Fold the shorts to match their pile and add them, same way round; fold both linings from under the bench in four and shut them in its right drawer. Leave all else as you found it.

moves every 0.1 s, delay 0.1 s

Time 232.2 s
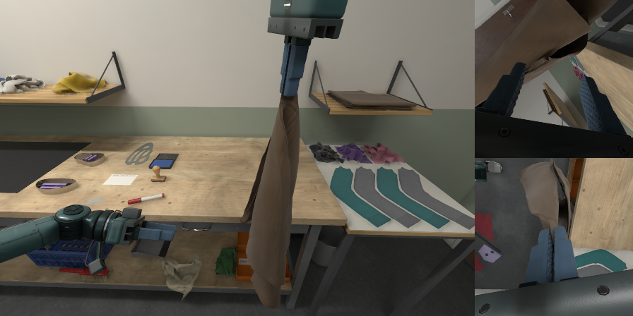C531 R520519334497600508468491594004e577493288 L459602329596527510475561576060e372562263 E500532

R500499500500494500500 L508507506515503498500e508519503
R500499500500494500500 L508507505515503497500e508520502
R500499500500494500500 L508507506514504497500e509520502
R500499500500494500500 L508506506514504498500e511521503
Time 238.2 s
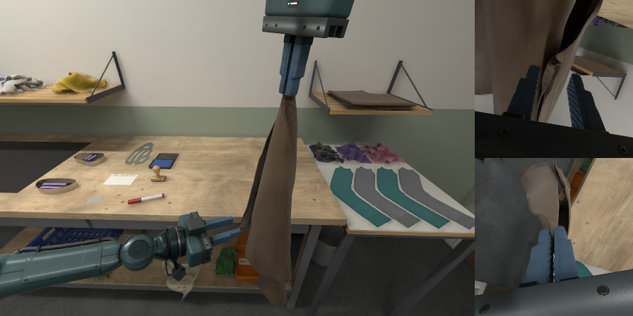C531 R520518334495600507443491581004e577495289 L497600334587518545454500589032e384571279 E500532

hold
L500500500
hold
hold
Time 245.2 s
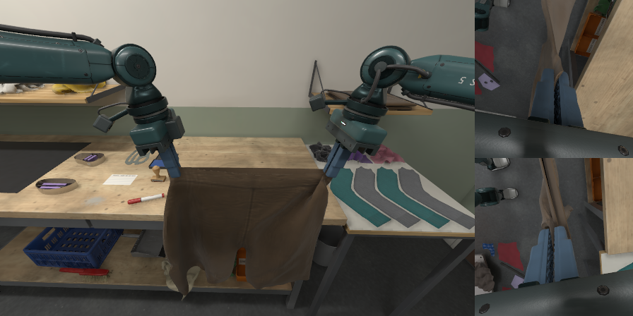C531 R550563337481598499498500600004e609518282 L465563337519598500500500600003e401501285 E500532

R507500501
hold
E500505
E500519
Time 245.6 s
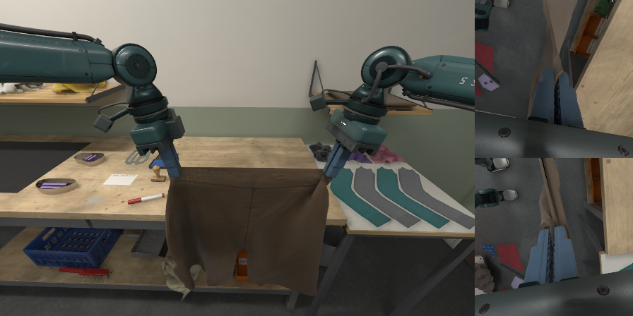C531 R550563337480598500498500600004e610518282 L465563337519598500500500600003e402501285 E500532

E500534
E500536
hold
hold
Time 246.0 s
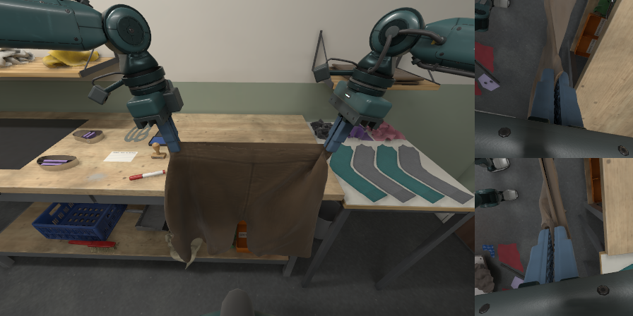C539 R550560338480598500498500600004e610515283 L465560338519598500499500600003e402498286 E500539

hold
hold
hold
hold
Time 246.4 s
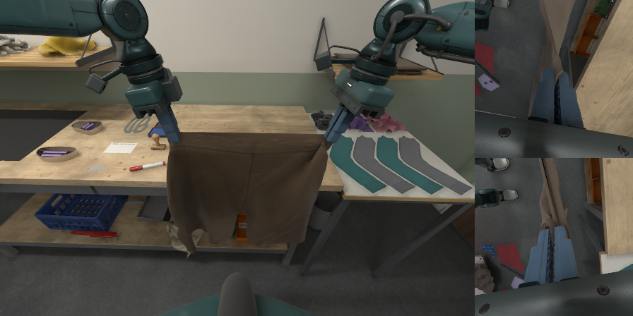C540 R550560338480598500498500600004e610515283 L465560338519598500499500600003e402498286 E500540

hold
hold
hold
hold
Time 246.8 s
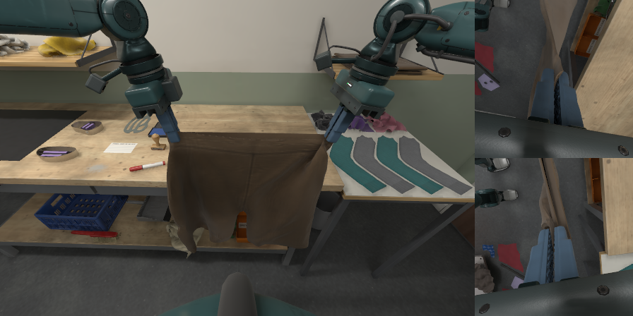C540 R550560338480598500498500600004e610515283 L465560338519598500499500600003e402498286 E500540

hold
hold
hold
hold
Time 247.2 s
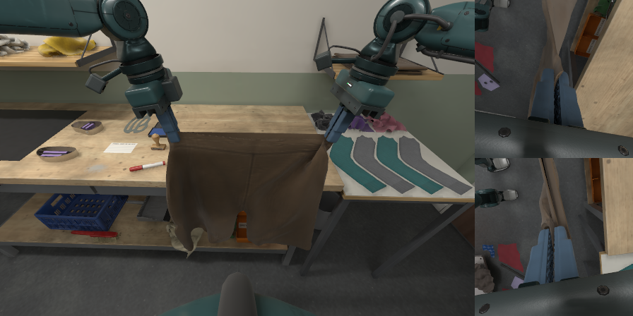C540 R550560338480598500498500600004e610515283 L465560338519598500499500600003e402498286 E500540

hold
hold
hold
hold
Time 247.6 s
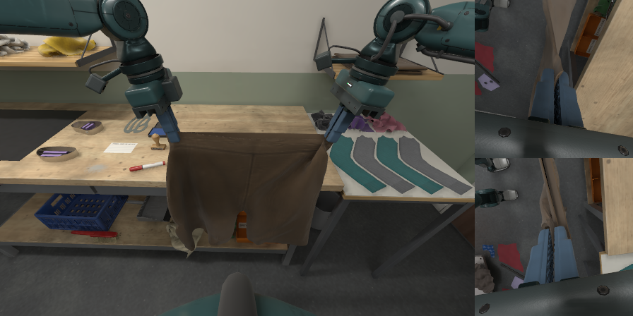C540 R550560338480598500498500600004e610515283 L465560338519598500499500600003e402498286 E500540

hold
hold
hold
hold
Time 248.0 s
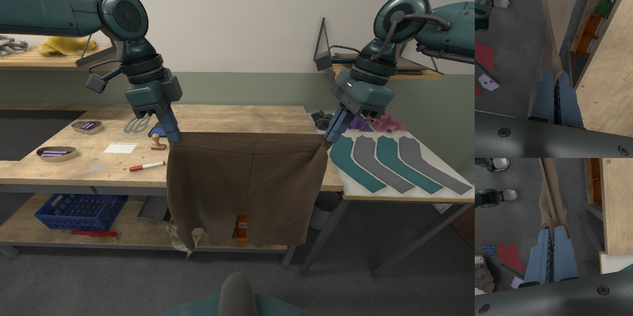C540 R550560338480598500498500600004e610515283 L465560338519598500499500600003e402498286 E500540

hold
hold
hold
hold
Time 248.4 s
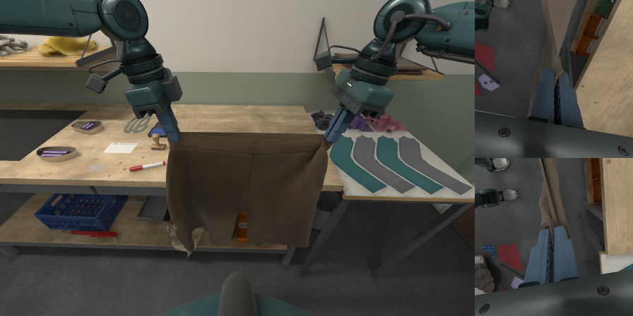C540 R550560338480598500498500600004e610515283 L465560338519598500499500600003e402498286 E500540

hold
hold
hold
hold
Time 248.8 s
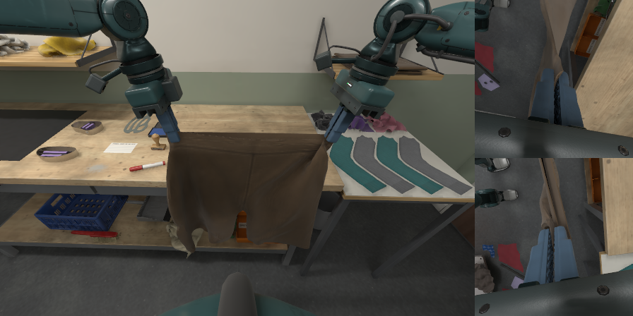C540 R550560338480598500498500600004e610515283 L465560338519598500499500600003e402498286 E500540

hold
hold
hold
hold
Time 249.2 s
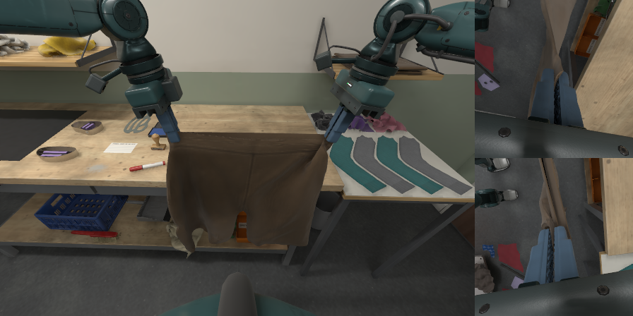C540 R550560338480598500498500600004e610515283 L465560338519598500499500600003e402498286 E500540

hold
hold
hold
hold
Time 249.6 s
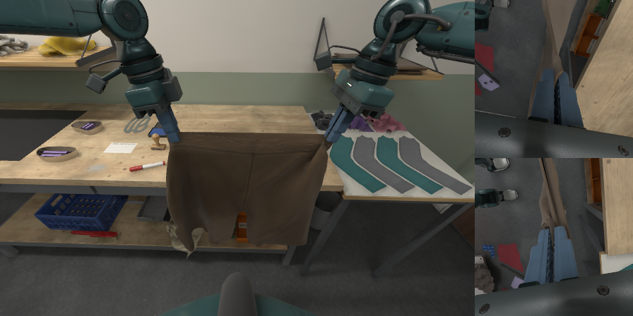C540 R550560338480598500498500600004e610515283 L465560338519598500499500600003e402498286 E500540

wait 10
R505508504500501496500 L495508504500500503500
R503515508500501495500 L497515508500500504500
R502518510500501494500 L499519510
R502519510 L500519510500500503500
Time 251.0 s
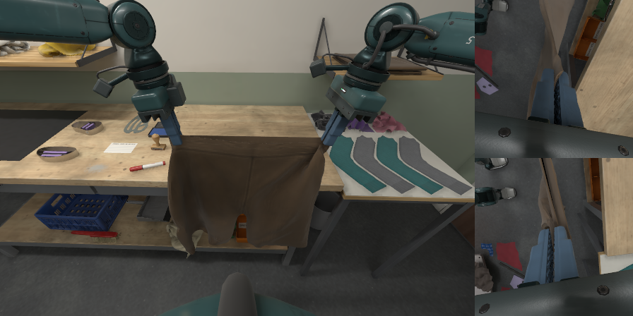C540 R549565341483599500498500600004e608516286 L466565341516599500500500600003e404500289 E500540

R501523511 L499523511e509506510
R502527513500501498500 L498527513e507509511
R502530514 L498530514e503516512
R502530515 L498531514e501523514
